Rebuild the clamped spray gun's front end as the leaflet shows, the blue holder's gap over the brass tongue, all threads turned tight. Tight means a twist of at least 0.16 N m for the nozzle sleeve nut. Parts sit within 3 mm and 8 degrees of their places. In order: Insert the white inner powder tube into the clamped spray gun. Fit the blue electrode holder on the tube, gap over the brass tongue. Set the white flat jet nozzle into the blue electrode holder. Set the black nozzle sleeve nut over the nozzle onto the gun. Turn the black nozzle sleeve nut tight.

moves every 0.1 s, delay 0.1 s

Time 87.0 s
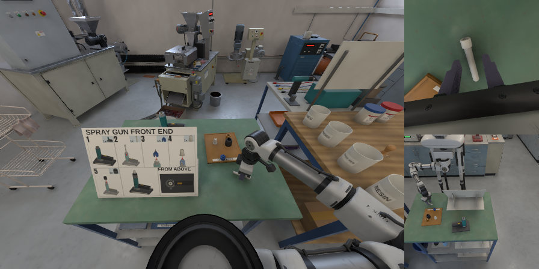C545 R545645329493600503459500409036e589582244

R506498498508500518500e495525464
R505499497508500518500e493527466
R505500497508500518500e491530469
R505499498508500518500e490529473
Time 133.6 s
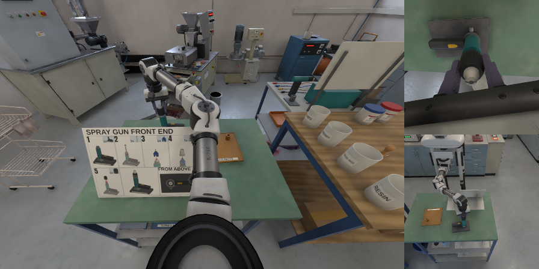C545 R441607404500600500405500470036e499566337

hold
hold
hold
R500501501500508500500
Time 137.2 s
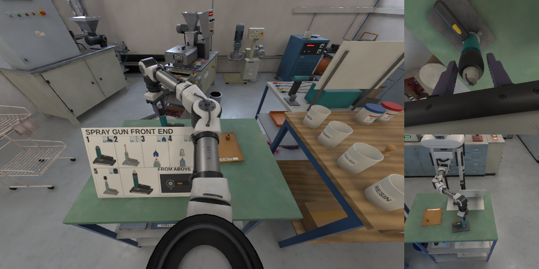C545 R440608404500600501464501407050e500565337

hold
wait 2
R500500499500478500500e501497500
R501500499500456501500
R501499500499447501500
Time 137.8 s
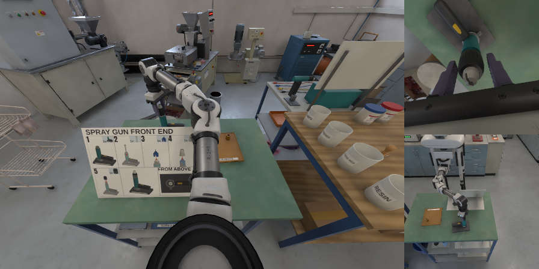C545 R440608403500600501484501401050e500565337

R501500500499446501500e501500499
R499500500500446501500
R500500500500446501500
R500500500500446501500e500500500
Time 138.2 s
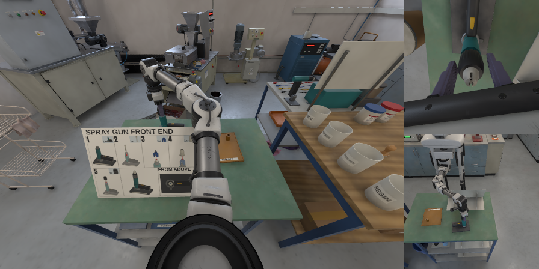C545 R441608403500600500558501419050e500565337

R500500500500446501500
R500500500500446500500
R500500500500446500500
R500500500500446501500e501501500
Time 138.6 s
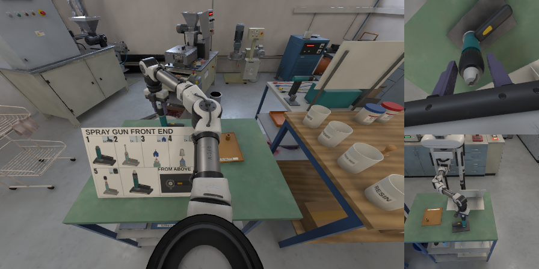C545 R441608403500600500599500484050e500566337

R501501500499446501500
R501500500500446500500e498499501
R500500500500446501500
R500500500500446501500e499499501
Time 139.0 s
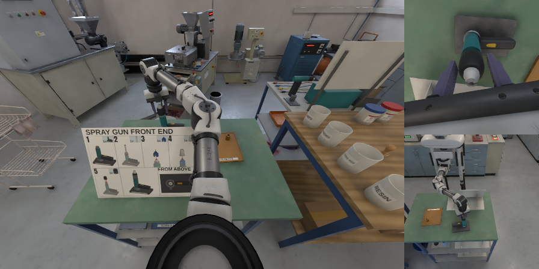C545 R441608403500600500587500550050e500566337

R500501500500446501500
R499500500500446501500
R500500500500446500500e500499499
R500500500500446500500
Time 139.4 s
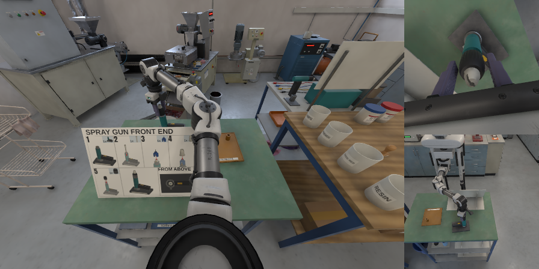C545 R441608403500600500517500599050e500566337

R500499500500446501500
R500500500499446501500e500501499
R500500500500446501500
R500500500500446501500
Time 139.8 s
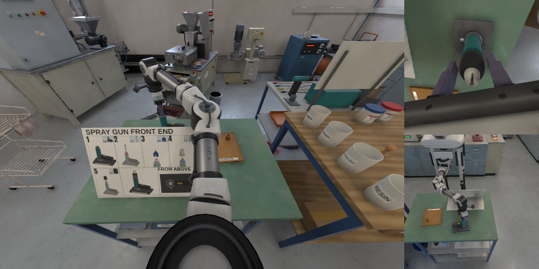C545 R441608403500600499442500581050e500566337

R500501500500446501500e499499501
R500500500500446501500
R500499500500446501500
R500500500500446501500e501501500
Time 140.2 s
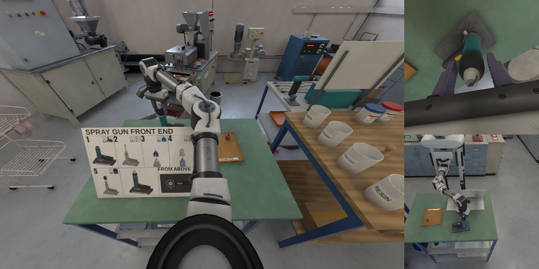C545 R441608403500600500401500517050e500567337

R500500500500450501500
R500500500500468500500
hold
R500500500500498500500
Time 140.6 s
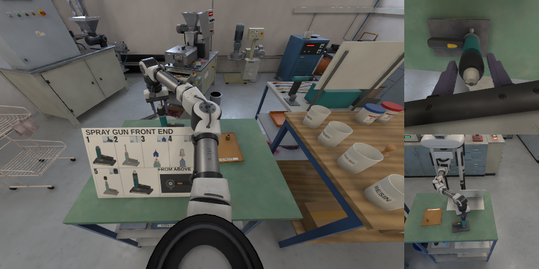C545 R441608403500600500408500460050e500567337

R500500500500500500460
R500500500500500500460
R500500500500500500460
hold
R500500500500500500460
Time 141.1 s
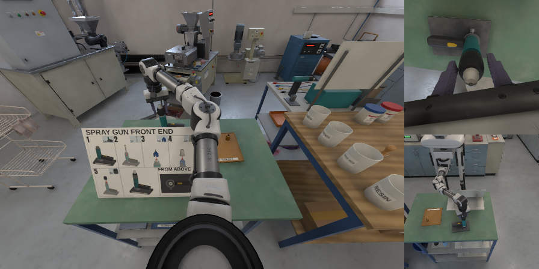C545 R441608403500600500409500460039e500567337

R500500500500500500490
R500500500500500500490
R500500500500500500490
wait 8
R499500500500524500500e501498499
R499500500500547499500
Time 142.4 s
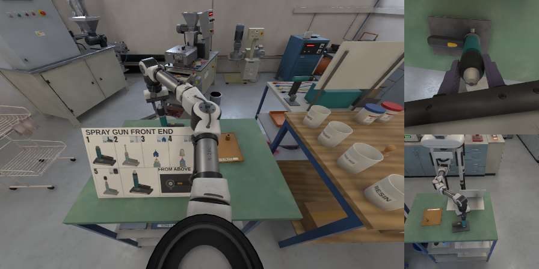C545 R441608403500600500407500462037e500567337

R500500500500557499500e499498500
R500500500500557499500
R500500500500558498500
R500500500500558498500e498498500
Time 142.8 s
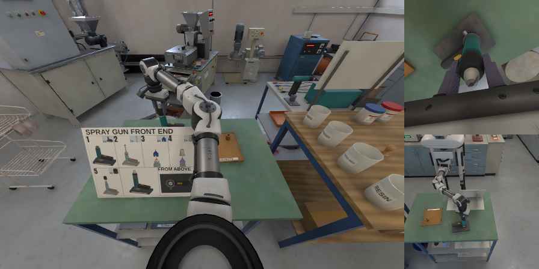C545 R441608403499600500414499551037e500567337

R500500500500558498500
R500500500499558498500
R501500499499558498500e498497500
R501500499499557498500
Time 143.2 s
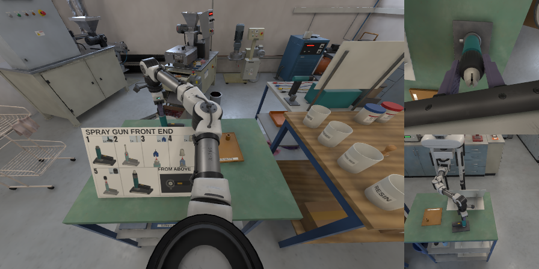C545 R441608404499600501481499598037e501566337

R501500499498557498500
R500500499498558498500e494498500
R500500499498558498500
R500500499498558499500
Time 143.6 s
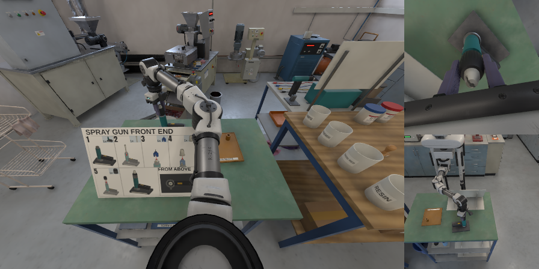C545 R441608404500600501560499580037e500566337

R500500499499558499500e499499499
R500500498499558499500
R500500498499558499500
R500500498499558499500e499498500
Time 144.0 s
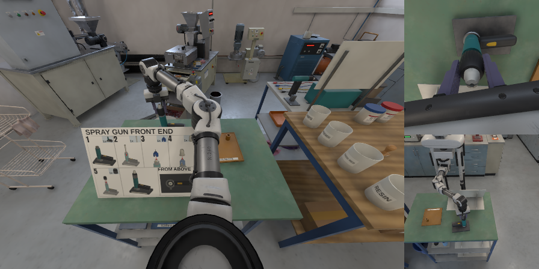C545 R441608404500600501598500519037e500565337

R500500498499557499500
R500500498499557499500
R500500498499558499500e499498500
R499500498499558499500
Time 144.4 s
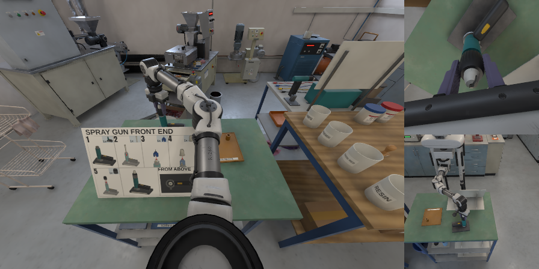C545 R441608404499600501580501440037e501566337

R499500498499558498500
R499500499499557498500e497499499
R499500499499557499500
R499500499499554499513e496496500
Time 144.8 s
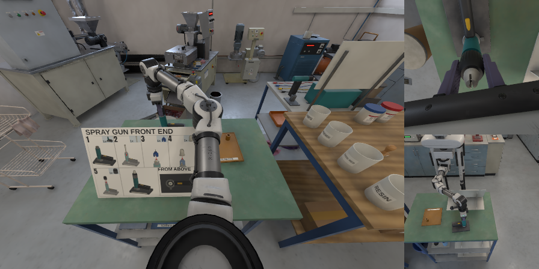C545 R441609404499600501499501400037e501565337

R499500499499535499500
hold
hold
hold
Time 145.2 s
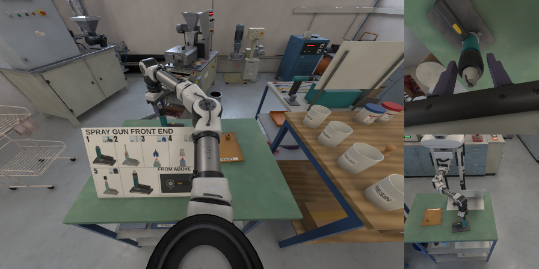C545 R441608403500600501469501405050e501564337

hold
R500500500500477500500
R500500500500454501500
R500500500500443501500e500500501
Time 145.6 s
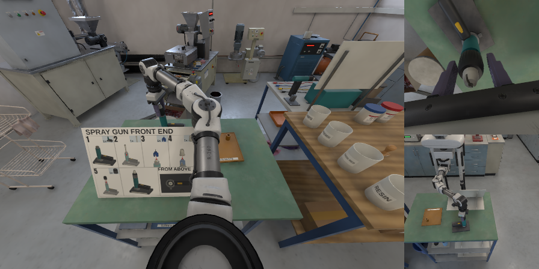C545 R441608403500600500500500400050e500565337

R501500500500442501500
R500499500500442501500
R500500500500443501500e499501501
R499500500500443500500
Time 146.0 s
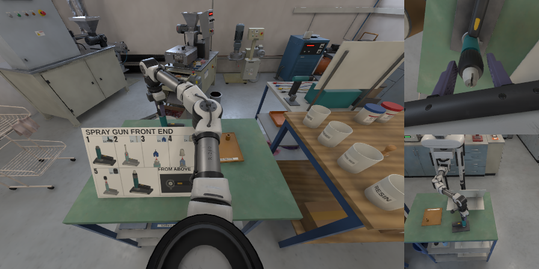C545 R441608403499600500574501433050e501565337

R500500500500442500500
R500500500499442501500e500500499
R501500500499442501500
R500500500500442501500
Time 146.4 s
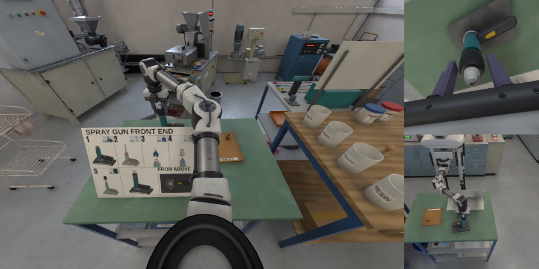C545 R441608403500600500599500510050e500566337

R500500500500442501500e500501500
R500501500500443500500
R500500500500443500500
R500500500500442501500e500500500
